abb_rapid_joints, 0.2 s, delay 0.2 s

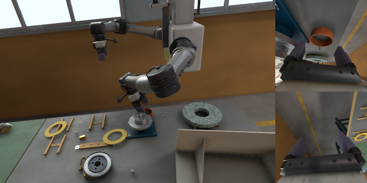R joints 103 11 -86 85 102 -98 75, 517 27 285, 0 0 -100, 0 100 0, 94. L joints 101 67 -123 132 96 -87 -134, 290 322 64, -40 12 -91, -28 -96 0, 87. Torso joints 284. Base. Camera 302 1139 627, 1 -87 -49, -100 4 -9
T_ROB_R: MoveAbsJ [102.9,11.1,-85.7,84.6,102.1,-97.8,74.9], vmax, fine, tool0;
T_ROB_R: g_MoveTo 94.0;
T_ROB_L: MoveAbsJ [100.7,67.1,-122.7,132.5,96.2,-87.1,-133.5], vmax, fine, tool0;
T_ROB_L: g_MoveTo 87.0;
Set_torso [283.7];
Set_base [0.0,0.0,0.0];

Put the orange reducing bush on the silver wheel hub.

T_ROB_R: MoveAbsJ [103.0,11.1,-85.7,84.6,102.1,-97.8,74.8], vmax, fine, tool0;
T_ROB_L: MoveAbsJ [96.5,67.8,-124.5,132.7,91.0,-84.1,-133.1], vmax, fine, tool0;
